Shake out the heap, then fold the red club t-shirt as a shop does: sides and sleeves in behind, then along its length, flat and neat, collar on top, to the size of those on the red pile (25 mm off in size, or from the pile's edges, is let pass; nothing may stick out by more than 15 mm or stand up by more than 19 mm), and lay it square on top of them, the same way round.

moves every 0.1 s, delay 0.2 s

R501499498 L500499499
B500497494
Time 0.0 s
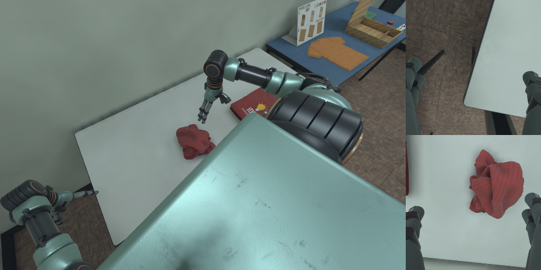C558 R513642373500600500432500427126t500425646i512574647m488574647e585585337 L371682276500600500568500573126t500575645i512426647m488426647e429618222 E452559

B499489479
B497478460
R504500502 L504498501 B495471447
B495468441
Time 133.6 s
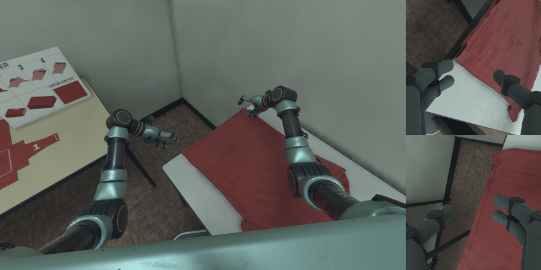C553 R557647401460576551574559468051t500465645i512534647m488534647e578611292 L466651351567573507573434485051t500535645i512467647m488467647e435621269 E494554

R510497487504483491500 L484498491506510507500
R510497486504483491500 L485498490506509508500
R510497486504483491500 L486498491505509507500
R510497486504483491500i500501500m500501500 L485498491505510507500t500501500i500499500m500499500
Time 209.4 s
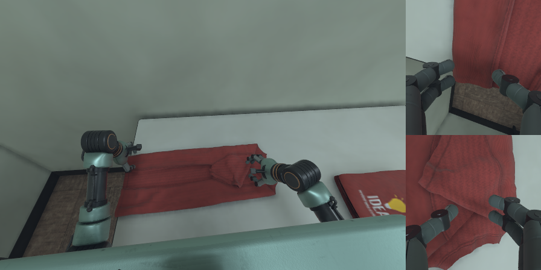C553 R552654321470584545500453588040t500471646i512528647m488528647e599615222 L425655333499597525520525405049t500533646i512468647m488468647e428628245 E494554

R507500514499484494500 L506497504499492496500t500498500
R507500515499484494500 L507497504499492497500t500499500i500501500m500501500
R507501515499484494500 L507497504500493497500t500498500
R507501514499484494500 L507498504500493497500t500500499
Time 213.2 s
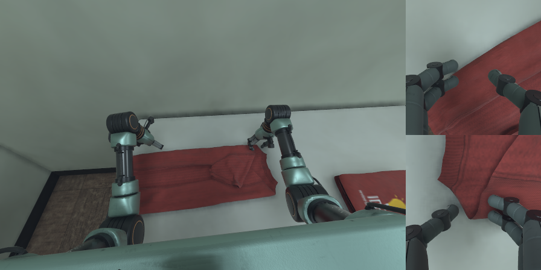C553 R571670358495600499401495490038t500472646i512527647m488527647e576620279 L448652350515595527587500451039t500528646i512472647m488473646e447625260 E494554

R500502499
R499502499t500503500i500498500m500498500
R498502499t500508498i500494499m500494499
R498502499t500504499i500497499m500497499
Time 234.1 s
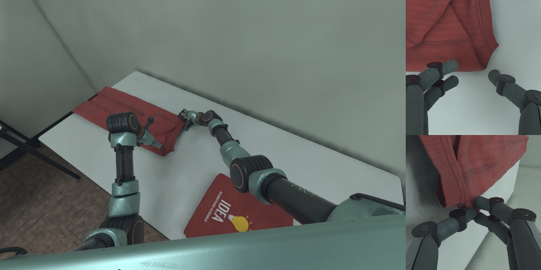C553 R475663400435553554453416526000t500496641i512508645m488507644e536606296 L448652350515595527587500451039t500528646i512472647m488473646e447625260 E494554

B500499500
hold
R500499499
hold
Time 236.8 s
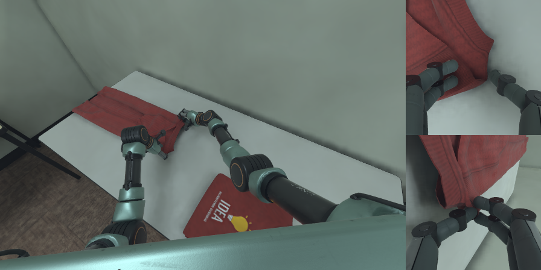C553 R475663400435553554453416526000t500496641i512508645m488507644e536605296 L452670351517595528566510425040t500529646i512472647m488472646e449626256 E494554

L500501500
L501501500t500499500i500501500
L500502501t500495499i500504499m500503500
L500502501t500497500i500504500
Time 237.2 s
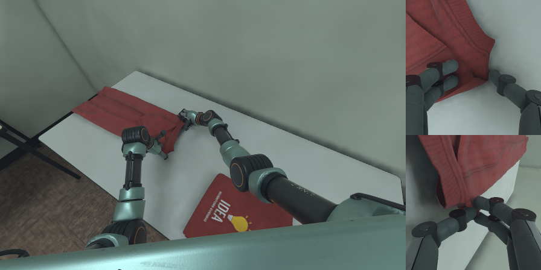C553 R475663400435553554453416526000t500496641i512508645m488507644e536605296 L452671352517595528566510425040t500529646i512472647m488472646e449626257 E494554

L499501501t500494499i500505499m500504500
L499501501t500486496i500511497m500510498
L499501501t500475490i500519493m500519494
L499501500t500472487i500523492m500523492
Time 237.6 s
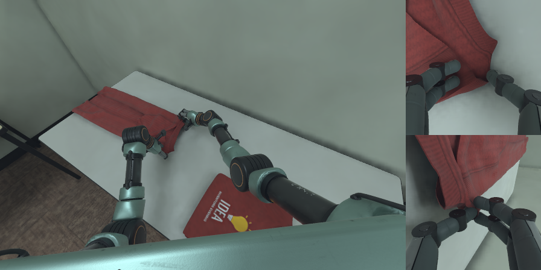C553 R475663400435553554453416526000t500496641i512508645m488507644e536605297 L452671353517594528566510425033t500525645i512476646m488475646e449626257 E494554

L499501500t500480490m500520493
L499501501t500492498i500509498m500511497
L499500501t500499502i500501502m500506500
L498500501t500502504i500498503m500503501
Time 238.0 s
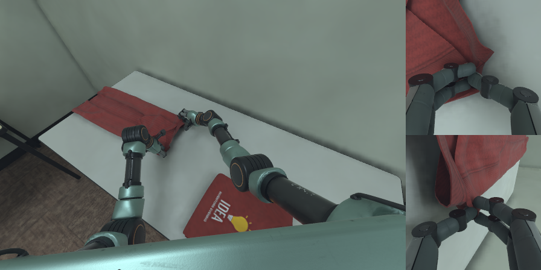C553 R475663400435553554453416526000t500496641i512508645m488507644e536605296 L452671353517595528566510425000t500502636i512496640m488490641e448625258 E494554

L498501501t500504504i500497503m500502501
L498502502m500501501
Lt500504503i500497502m500500501
L498501501i500499501
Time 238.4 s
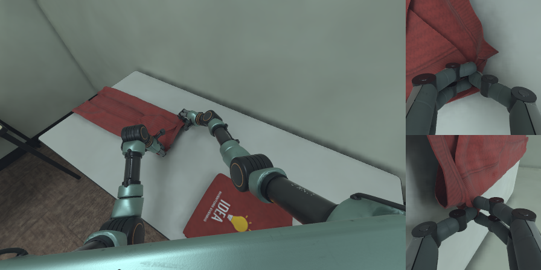C553 R474663400435553554453416526000t500496641i512508645m488507644e536605297 L451671354517595528566510425000t500503640i512495643m488491643e447625259 E494554

L498501501t500499501i500501500m500501501
L498502501t500495499i500504499m500503500
L499502501t500488494i500510496m500509497
L499502501t500482489i500514493m500514494
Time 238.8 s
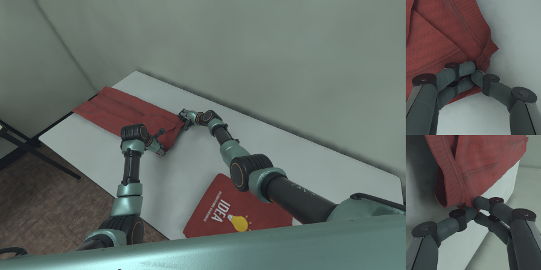C553 R475663400435553554453416526000t500496641i512508645m488507644e536605297 L450671355517595528566510425000t500506642i512494644m488493643e447625260 E494554

L498501501t500479487i500515493m500517493
L498501501t500479487i500513493m500517492
hold
L499502500t500479486i500513493m500517492
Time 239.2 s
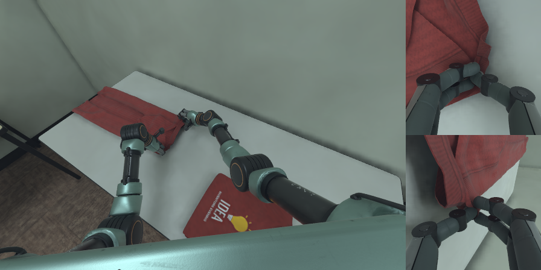C553 R475663400435553554453416526000t500496641i512508645m488507644e536605297 L450671356517595528566510425000t500505642i512500642m488495643e446625261 E494554

hold
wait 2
L500496500
L500493500
L500491500
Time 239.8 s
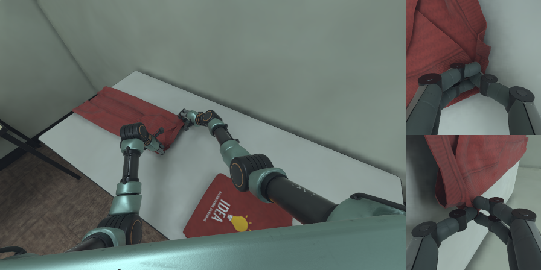C553 R475663400435553554453416526000t500496641i512508645m488507644e536605297 L449671356517595528566510425000t500504642i512501642m488495643e446625261 E494554

L500490499
L500489499
L501489499
L501489499
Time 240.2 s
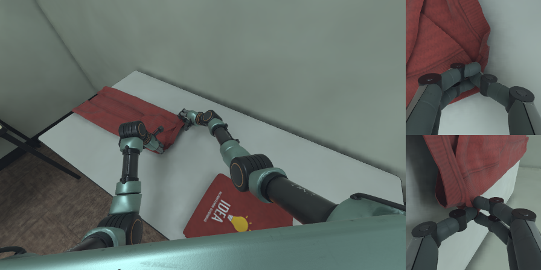C553 R475663400435553554453416526000t500496641i512508645m488507644e536605296 L450668356517595527566510425000t500504642i512501642m488495643e446624261 E494554

L500490499
L500493499
hold
hold
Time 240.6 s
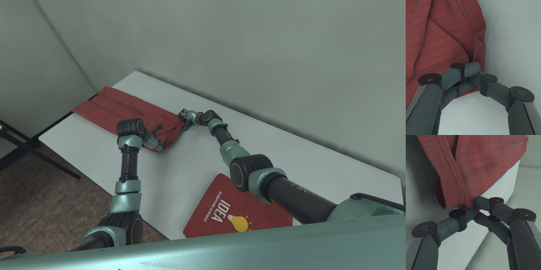C553 R475663400435553554453416526000t500496641i512508645m488507644e536605296 L450664356517595528566510425000t500504642i512501642m488495643e446624261 E494554

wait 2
L502503498
L503507496
L504509495
L504509496
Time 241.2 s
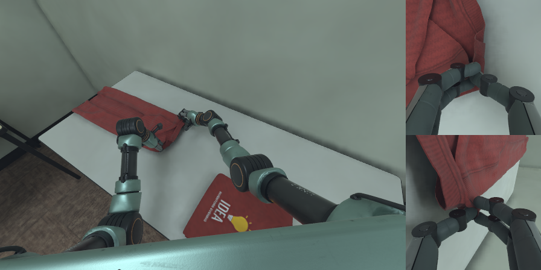C553 R475663400435553554453416526000t500496641i512508645m488507644e536605296 L450664356517595528566510425000t500504642i512501642m488495643e447624261 E494554

L503509496
L503509495t500479487i500512493
L502505496t500486492i500506496m500511495
Lt500500499i500495501m500500501
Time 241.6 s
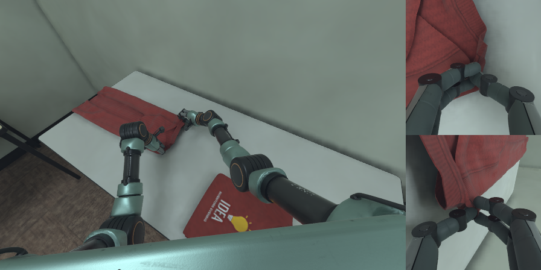C553 R475663400435553554453416526000t500496641i512508645m488507644e536605296 L451668354517595528566510425000t500504642i512501642m488495643e448625259 E494554

Lt500510503i500486504m500492503
Lt500512504i500487504m500490503
Lt500512504m500490502
Lt500509502m500494501
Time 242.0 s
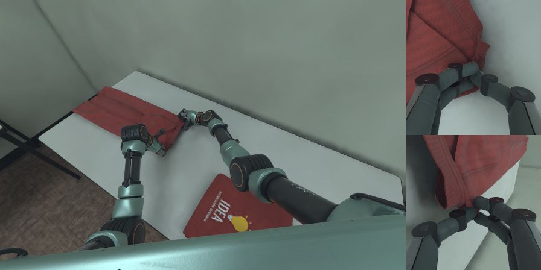C553 R475663400435553554453416526000t500496641i512508645m488507644e536605296 L451670353517595528566510425000t500506642i512496643m488494645e448625258 E494554

Lt500502501
Lt500503500i500495500m500494501
L502500498t500504499i500493500m500491500
L503499497t500502499i500495500m500493500
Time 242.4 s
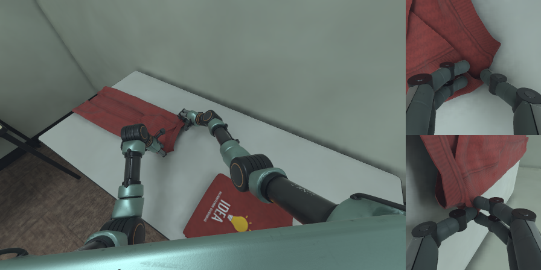C553 R475663400435553554453416526000t500496641i512508645m488507644e536605296 L451670353517595528566510425015t500518646i512487647m488485646e448625258 E494554

L503498496t500509500i500489500m500487500
L502495497500501501500t500509500i500490500m500492500
L501493496498506502500m500495500
L501491495497511503500
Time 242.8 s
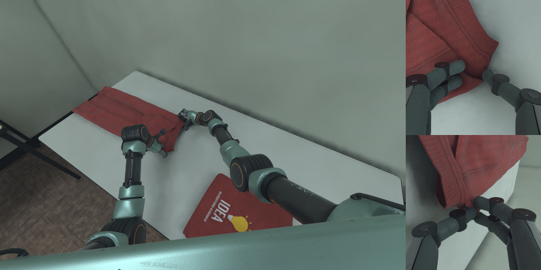C553 R475663400435553554453416526000t500496641i512508645m488507644e536605296 L452670353517595528566510425026t500522645i512480647m488476647e449625258 E494554

L501491495497514504500t500501500m500501500
L501491495497515504500
L501491494496515505500
L501491494496515505500
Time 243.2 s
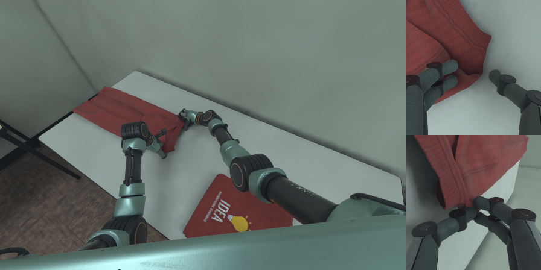C553 R475663400435553554453416526000t500496641i512508645m488507644e536605296 L452667351517596523557510419040t500529645i512472647m488471647e450625260 E494554

L501490495496515504500
L500491495496514504500
L500494496498509503500
hold
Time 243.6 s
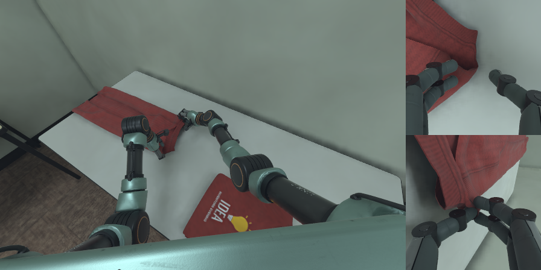C553 R475663400435553554453416526000t500496641i512508645m488507644e536605296 L453664349514598514535508407040t500529645i512472647m488472647e451623263 E494554

hold
hold
L498504502501501500500
L496508505502503500500t500499500i500501500m500501500
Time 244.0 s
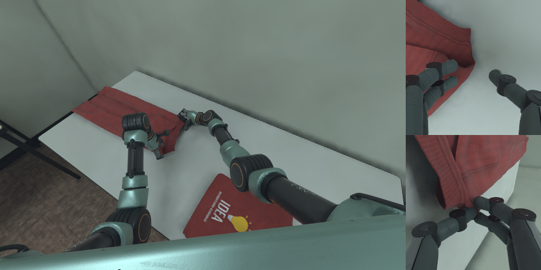C553 R475663400435553554453416526000t500496641i512508645m488507644e536605296 L453662348513599511527507404040t500529645i512472647m488472647e452623264 E494554

L495510506502504499500
L495510505502504499500
L494510505502503500500
L495509505502503500500
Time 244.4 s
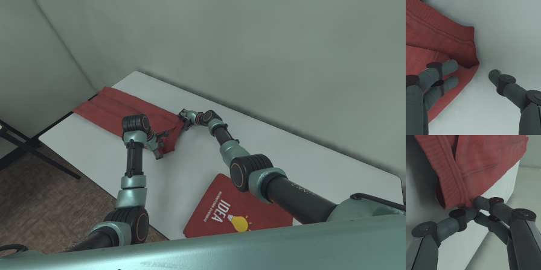C553 R475663400435553554453416526000t500496641i512508645m488507644e536605296 L451665350514598512524509403039t500529645i512472647m488472647e450623265 E494554

L497505503502502500500
hold
hold
hold
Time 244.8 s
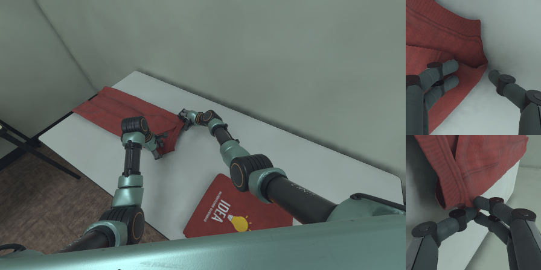C553 R475663400435553554453416526000t500496641i512508645m488507644e536605296 L449669352515598514520511403039t500528645i512473647m488473647e447623265 E494554

hold
L501499499
L502499499
hold
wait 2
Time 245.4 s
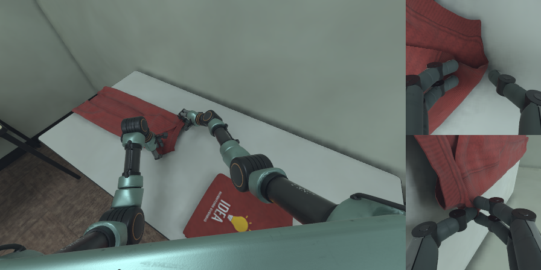C553 R475663400435553554453416526000t500496641i512508645m488507644e536605296 L450669352515598514520511403039t500528645i512473647m488473647e447623265 E494554

hold
L500500500
L501502500
L501502500
L501502499
L501502499
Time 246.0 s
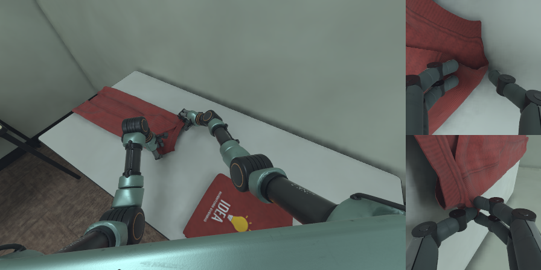C553 R475663400435553554453416526000t500496641i512508645m488507644e536605296 L450670352515598514520511403039t500528645i512473647m488473647e447623265 E494554

L501502499
L501502500
L500502500t500497500i500502500m500502500
L500502501501500500500t500490497i500507498m500508498
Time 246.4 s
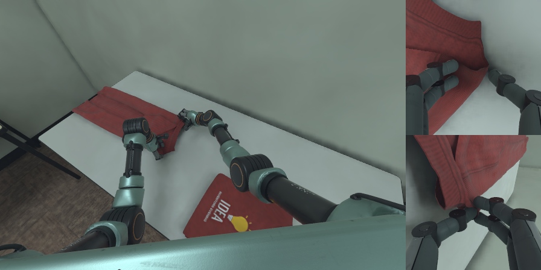C553 R475663400435553554453416526000t500496641i512508645m488507644e536605296 L450671352515598514520511403038t500528645i512473646m488473647e447623265 E494554

Lt500483495i500513497m500514497
L500501502502500500500t500474490i500520494m500521493
Lt500478491i500518494m500519493
L500500500502500500500t500485494i500514496m500515495
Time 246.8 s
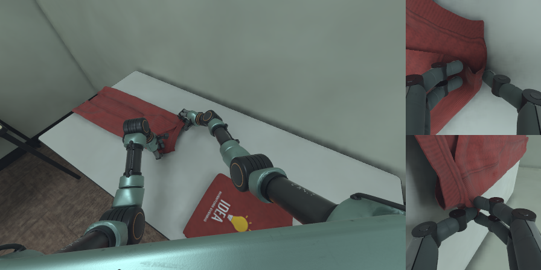C553 R475663400435553554453416526000t500496641i512508645m488507644e536605296 L450671353515598515520512403018t500516642i512481644m488481645e447623265 E494554

L500500501t500494499i500507499m500509498
L500501501502499501500t500499502i500503501m500505501
L500501502502499501500t500500501m500504500
L500501501502499500500t500501502i500501501m500502501
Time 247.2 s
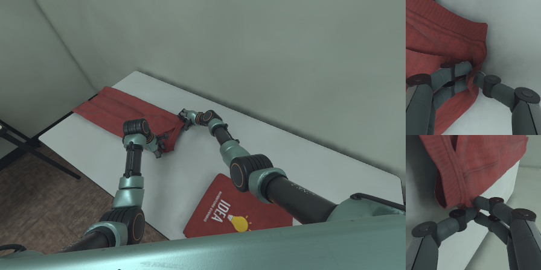C553 R475663400435553554453416526000t500496641i512508645m488507644e536605296 L450672354514597517520514403000t500507640i512490643m488489643e447623265 E494554

L500502501502500500500
L500502501503500501500t500502502i500499501m500499502
L500501501503500501500t500496499i500503499m500502500
L500501501503499500500t500495499i500505499m500503500
